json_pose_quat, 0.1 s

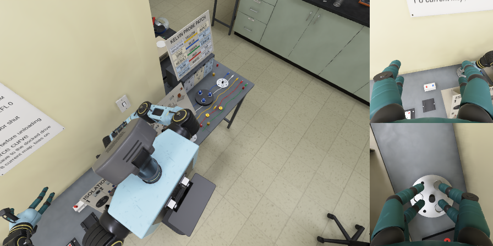R 476 21 906, 11 25 -96, 90 -43 0, 26, tips 19 -21 131, 19 21 131, -19 22 131, -19 -21 131. L 444 338 1285, 73 -29 -61, -37 -93 0, 112, tips 19 66 131, 19 -66 131, -19 -66 131, -19 66 131. Base. Camera -105 41 2067, 25 -38 -89, -85 -53 -1
{"right": {"position": [0.476, 0.021, 0.906], "rotation": [0.075, -0.837, -0.529, -0.115], "gripper": 0.026, "thumb": [0.019, -0.021, 0.131], "index": [0.019, 0.021, 0.131], "middle": [-0.019, 0.022, 0.131], "ring": [-0.019, -0.021, 0.131]}, "left": {"position": [0.444, 0.338, 1.285], "rotation": [0.083, 0.882, -0.170, 0.431], "gripper": 0.112, "thumb": [0.019, 0.066, 0.131], "index": [0.019, -0.066, 0.131], "middle": [-0.019, -0.066, 0.131], "ring": [-0.019, 0.066, 0.131]}, "base": [0.000, 0.000, 0.000]}

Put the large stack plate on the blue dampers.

{"right": {"position": [0.477, 0.021, 0.901], "gripper": 0.027, "thumb": [0.019, -0.022, 0.131], "ring": [-0.019, -0.022, 0.131]}}
